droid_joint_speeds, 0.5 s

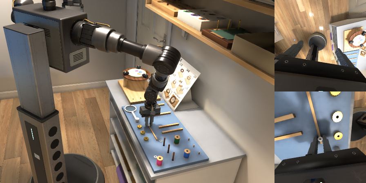R joints 66 82 -123 113 -35 -22 -121, 237 -515 36, 0 0 -100, -78 62 0, 17. L joints 143 31 -117 122 -69 39 -158, 420 221 499, 0 0 -100, 42 -91 0, 110. Torso joints 844. Base. Camera -809 -1058 930, 74 45 -50, 54 -84 5

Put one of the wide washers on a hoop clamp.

[0.16, 0.03, 0.13, 0.17, -0.33, -0.02, 0.20, 1.00, 0.00, 0.00, 0.00, 0.00, 0.00, 0.00, 0.00, 0.00, 0.000, 0.000, 0.000, 0.000]
